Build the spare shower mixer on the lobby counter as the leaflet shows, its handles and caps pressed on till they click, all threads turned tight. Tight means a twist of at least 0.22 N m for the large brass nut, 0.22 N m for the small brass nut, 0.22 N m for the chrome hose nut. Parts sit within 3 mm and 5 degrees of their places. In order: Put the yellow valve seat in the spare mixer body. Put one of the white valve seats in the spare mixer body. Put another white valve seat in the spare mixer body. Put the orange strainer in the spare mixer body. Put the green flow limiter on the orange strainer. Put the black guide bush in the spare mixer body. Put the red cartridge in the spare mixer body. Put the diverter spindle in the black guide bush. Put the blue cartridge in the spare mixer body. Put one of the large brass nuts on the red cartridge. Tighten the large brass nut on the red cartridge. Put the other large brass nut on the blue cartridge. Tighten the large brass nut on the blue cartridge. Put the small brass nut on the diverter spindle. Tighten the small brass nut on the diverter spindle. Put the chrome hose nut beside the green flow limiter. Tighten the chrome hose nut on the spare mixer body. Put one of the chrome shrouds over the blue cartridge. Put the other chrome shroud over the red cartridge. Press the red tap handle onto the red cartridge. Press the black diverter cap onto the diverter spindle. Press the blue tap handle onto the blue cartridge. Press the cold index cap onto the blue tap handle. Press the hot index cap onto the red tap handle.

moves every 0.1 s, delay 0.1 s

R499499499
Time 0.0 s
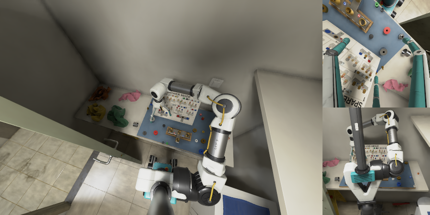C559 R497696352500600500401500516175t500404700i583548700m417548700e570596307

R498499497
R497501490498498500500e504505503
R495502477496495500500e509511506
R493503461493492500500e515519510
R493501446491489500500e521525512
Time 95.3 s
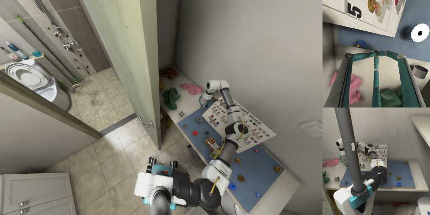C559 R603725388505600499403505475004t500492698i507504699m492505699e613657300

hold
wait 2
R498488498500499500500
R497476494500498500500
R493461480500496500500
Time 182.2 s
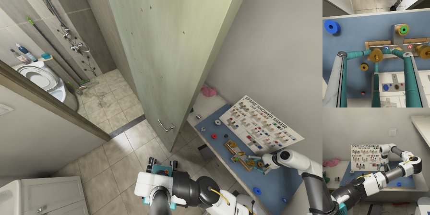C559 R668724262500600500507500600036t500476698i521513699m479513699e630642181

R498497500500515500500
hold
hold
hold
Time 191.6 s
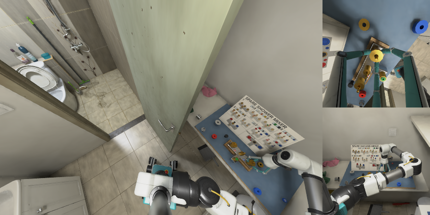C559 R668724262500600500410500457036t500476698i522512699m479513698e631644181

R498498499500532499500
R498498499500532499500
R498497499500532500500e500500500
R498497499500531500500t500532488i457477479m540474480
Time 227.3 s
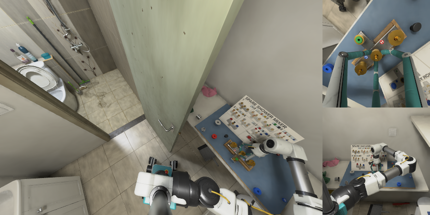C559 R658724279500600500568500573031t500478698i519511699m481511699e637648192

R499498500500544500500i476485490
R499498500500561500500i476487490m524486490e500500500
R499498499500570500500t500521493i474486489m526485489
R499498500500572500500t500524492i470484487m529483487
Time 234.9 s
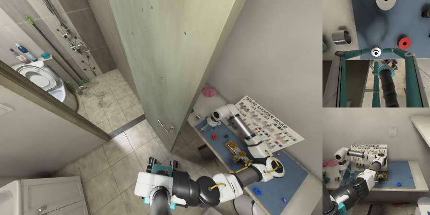C559 R598727331500600500503500400048t500469699i526515699m474515699e642664254

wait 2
R499504500
R498510500500499499500
R498518500
R498522500t500502500i498499500m502499500
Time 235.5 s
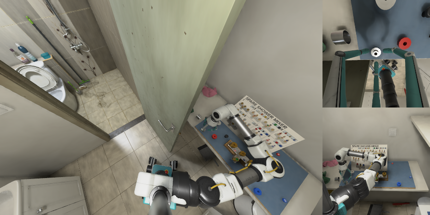C559 R598729331500600500503500400048t500469699i526515699m474515699e642664254

R499521500t500504500i496498500m504498500
R499516500500500500500t500504500i496498500
R499510500t500504500i496498500m503498500
Rt500504500i497498500m503498500
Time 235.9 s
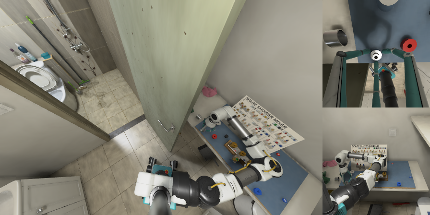C559 R598736331500600500504500400039t500474699i522513699m478513699e641666254

Rt500501500i499499500m501499500
Rt500508498i490494497m511494497
Rt500517495i478487492m522487492
R499497499t500518494i477487491m523487491
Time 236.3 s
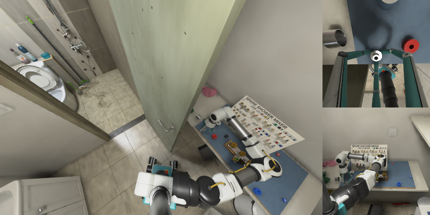C559 R598737331500600500504500400032t500477699i520511699m481511699e641666254

R499492499t500518494i475486490m524486490
R499485499t500516495i477487491m523487491
R498481499
R498481499i476486491m523486491
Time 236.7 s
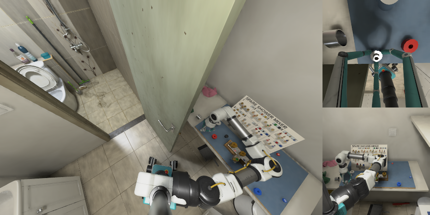C559 R598735331500600500504500400031t500478698i519511699m481511699e641666254

R499487499
R499492499
Rt500517495i476486490m524486490
Ri475486490m525486490
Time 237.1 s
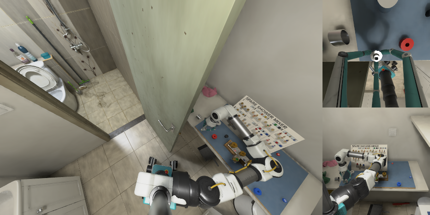C559 R598731331500600500504500400031t500478698i519511699m481511699e641665254

Ri475485490
hold
R499497499500499500500t500518494i474485489m526485489
R500490498500494500500
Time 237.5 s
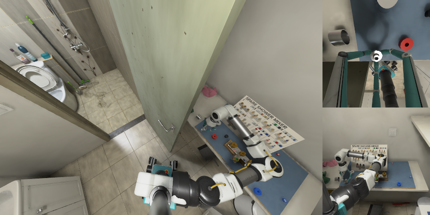C559 R598731331500600500504500400031t500478698i519511699m481511698e641665254

R502480495500486500500t500519494i473484489m527484489
R511470483500471500500t500520494i471483488m528483488
R521464469500456500500i470483487m529483487
R532467454500445500500
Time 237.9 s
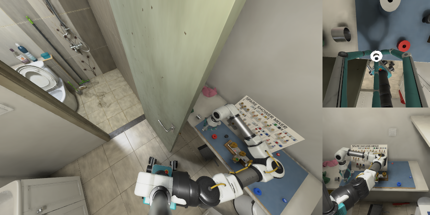C559 R600725329500600500522500402031t500478698i519511699m481511698e643662250

R539472444500439500500m529484488
R543478439499436500500
R544481438499435500500i471483488
R544483437499434500500
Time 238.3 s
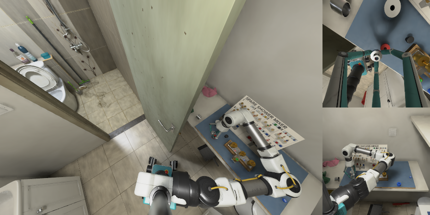C559 R612717312500600500576500435030t500479698i519511699m481511698e645655228

R544483437500434500500e490476419
R545483437500434500500e485479420
R544484437500434500500t500519494i472484488m527484489
R545486437499434500500
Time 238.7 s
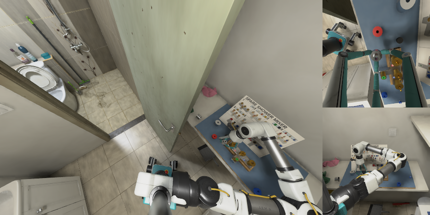C559 R626712293500600500600500501030t500479698i519511699m481511698e641648203

R544491438499435499500
R539503445499439499500i471484488m528484488e475492444
R530515455500446500500
R519522471499460500500
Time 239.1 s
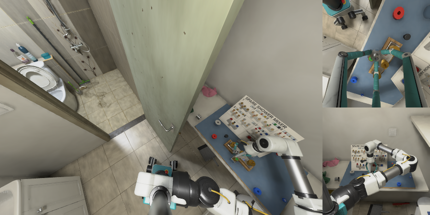C559 R640710275500600500577500564031t500478698i519511699m481511698e633645185

R510522485500474500500
R503515494500486499500
hold
R499502499
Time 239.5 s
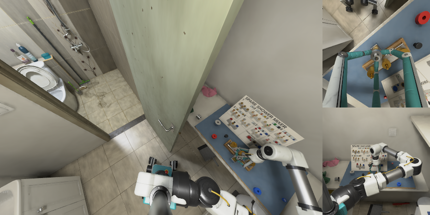C559 R643717269500600500555500584031t500478698i519511699m481511698e631645181

hold
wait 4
R498499501
hold
hold
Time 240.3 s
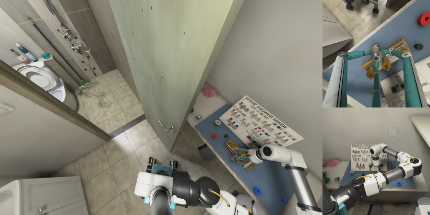C559 R643718270500600500554500584031t500478698i519511699m481511698e631645181

hold
hold
R498504499
R497509499
R497513499
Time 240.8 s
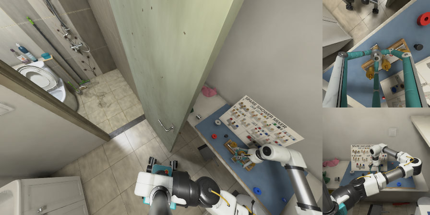C559 R643718270500600500554500584031t500478698i519511699m481511698e631645181

R498512499
R499509499
hold
R499501500
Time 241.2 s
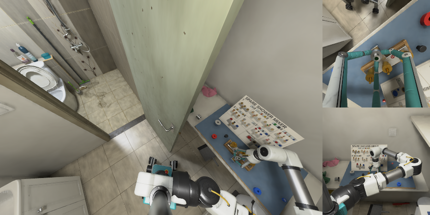C559 R643722269500600500554500584031t500478698i519511699m481511698e631644181

hold
Ri470484487m529484488
R499499500499500501500
hold
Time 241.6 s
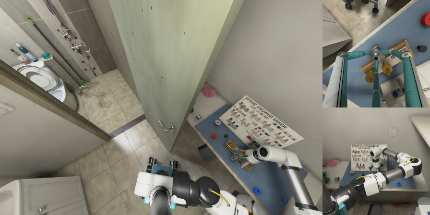C559 R643723270500600500554500584030t500478698i518511698m481511698e631644181

hold
hold
R498499500500524500500e500502500
R498499500500548500500
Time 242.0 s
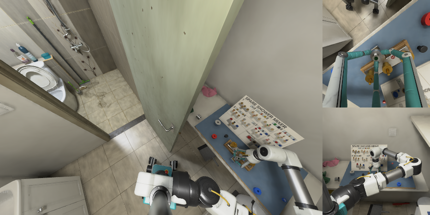C559 R643723270500600500558500582030t500478698i518511698m481511698e631644181

R498499500500568500500e500500500
R499499500500576500500t500521494i470484487m530484487
R498499500500579500500e500498501
R498499500500580500500
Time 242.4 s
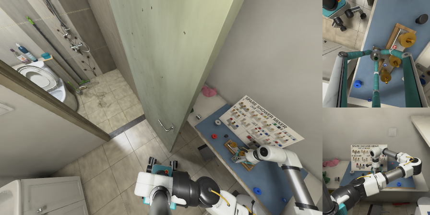C559 R643723270500600500598500520030t500478698i518511698m481511698e631644181

R498499500500580500500e500498501
R499499500500580500500t500518494i472485488m528484488
R499499500500580500500t500517495i472486489m526484489e500497500
R499499500500580500500
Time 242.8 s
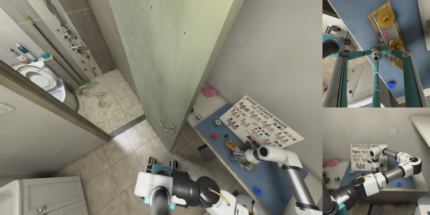C559 R643722269500600500579500438030t500478698i519511698m481511698e631642181

R499499500500580500500e500498500
R499499500500580500500i473487489m526485490
R498499500500580500500e500499500
R498499501500580500500
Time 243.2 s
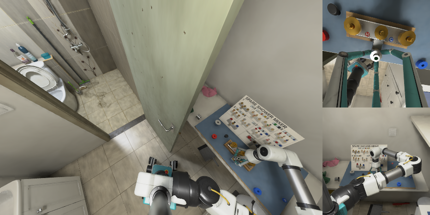C559 R643722269500600499493499400031t500478698i519511698m481511698e631641182

R498499501500580500500t500516495i474487490m525485490
R499499500500580499500m524485490e500498500
R499499500500580499500
R499499500500580499500t500517495i473487489m525484490
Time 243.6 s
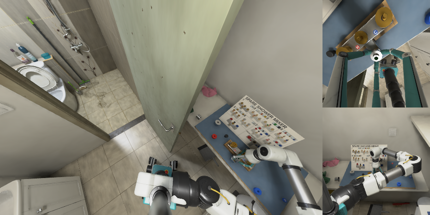C559 R643723269500600499427499432031t500478698i519511698m482511698e631640182

R499499500500580499500i472487489e500496501
R499499501500581499500
R499499501501581499500
R499499500501580499500e499496500
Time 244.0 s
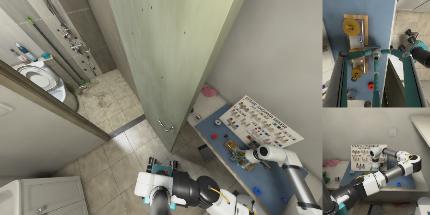C559 R643723270500600499401500512031t500478698i519511698m482511698e631638182

R499499500500580500500
R499499500500580500500t500513496i479490493m519488493e500499501
R499499500500580500500t500505499i493497498m507496498
R499499500500577499500t500499500i501500500m500501500
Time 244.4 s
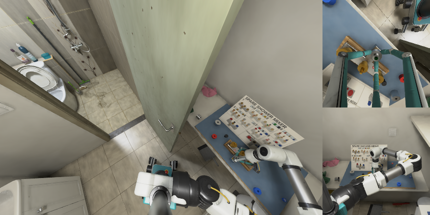C559 R643723270500600500444500583031t500477698i519510698m481511698e631637182

R499499500500558499500t500499500i501501500m499501500
R499499500500533500500t500499500i501502500m498500500
R499499500500493500500t500499500i501502500m498500500e501503500
R499499500500459500500
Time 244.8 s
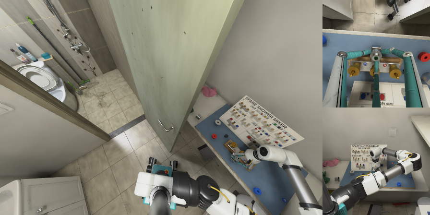C559 R643723269500600500487500599037t500474699i522512699m479512699e631636182

R498499500500434500500e501508498
R498499499500424500500
R498498499500420500500e501509500
R499498500500419500500
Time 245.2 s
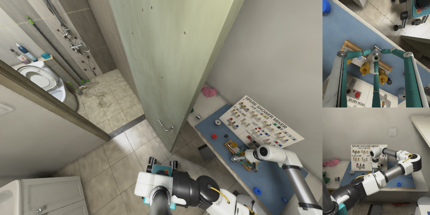C559 R643723269500600500423500564038t500474699i522513699m479513699e631637182

R499498500500418500500i501501500m499501500
R499499500500418500500t500499500m498501500e501506500
R499499499500419500500i501501500
R499499499500419500500t500498501m499501501
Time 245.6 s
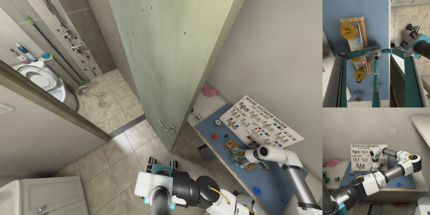C559 R643723269500600500402500482041t500473699i523513699m477514699e631639182

R499498499500419500500i501500501m499500501e501506500
R498498500500418500500
R498498500500418500500i501500500
R499499500500418500500e501506500
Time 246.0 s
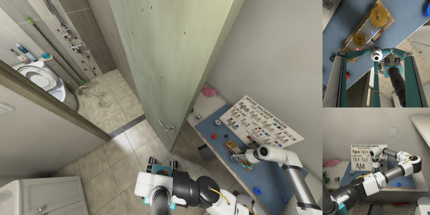C559 R643723270500600500451500413043t500472700i524514700m476514700e631640182

R499499499500418500500
R499499500500419500500
R499499499500419500500e500506498
R498499500500419500500
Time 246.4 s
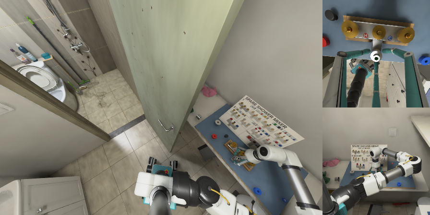C559 R643723269500600499536499407043t500472700i525514699m476514700e631642182

R498499500500418500500
R499498500500418501500e501505500
R499498500500418501500
R499498500500419501500e501506500
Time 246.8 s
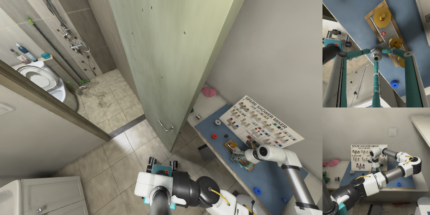C559 R643723270500600500595500469043t500472700i525514699m476514700e632643181

R499499499500419500500
R498499499500419500500t500503500i498499501m503499500e500505499
R498499499500418500500t500506500i496498501m505497500
R499499499500422500500i496498500
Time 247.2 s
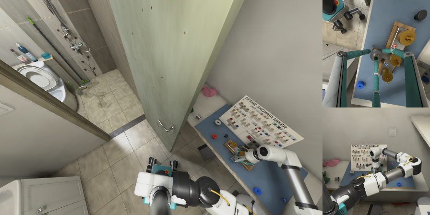C559 R643723269500600500585500553038t500475700i523513700m478513700e632644181

R499499500500443500500t500503499i496498499m504498499e500502499
R499498500500467500500t500514495i483490493m518490493
R499498500500486500500t500524491i472483488m529484487
Rt500522492i474484489m528485488
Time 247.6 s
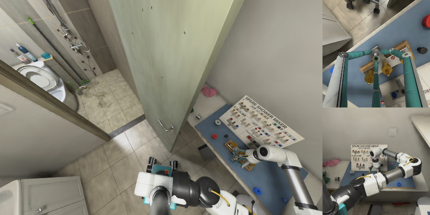C559 R643723269500600500549500587031t500478699i519511699m481511699e631645181

Rt500519494i477486491m525487491
Rt500523492i471483488m530483488
R499498501500504500500t500529489i465479483m537479483
R499498501500524500500t500530488i463478482m538479481
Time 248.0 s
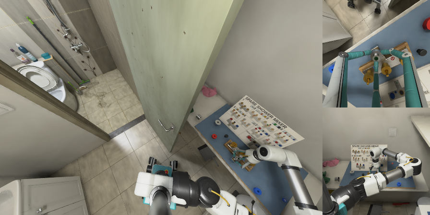C559 R643723269500600500549500587030t500479698i519511698m481511699e631645181

R499498500500548500500i464478482m537479482e500500500
R499498501500567500500t500529489i464479483
R499498501500577499500t500530489i463480482e500499499
R499498501500580499500t500530488i462479481m537477481
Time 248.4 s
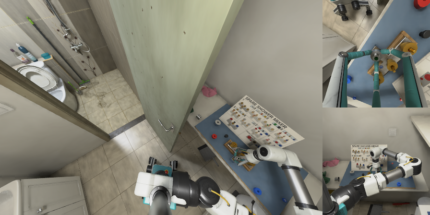C559 R643723269500600499589501546030t500479698i519510698m482511698e631644181

R499498501500582499500e500498500
R499498500500582500500
R499498500501582500500t500532488i461478481m539476480e499498499
R499498500501582500500t500532487i460478480m540475479
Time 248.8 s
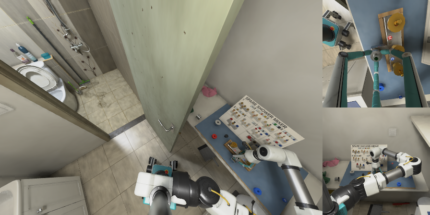C559 R643723269500600500593500462030t500479698i519511698m481511698e631643181

R499498500500582500500e500498500
R499498500500582500500i460477480
R499498500500582500500t500529490i463479483m537477482
R499497500500581499500t500521493i472483488m529482487e500498501
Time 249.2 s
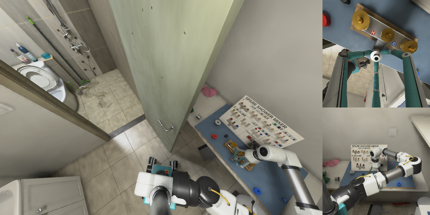C559 R643723269500600500519500402030t500479698i519511698m481511699e631642181

R499497500500581499500t500523492i470482487m531480486
R499498500500581500500t500522493i471484488m528482487
R499498500500581500500e500497500
R499498500500581500500t500525492i467481485m533479485
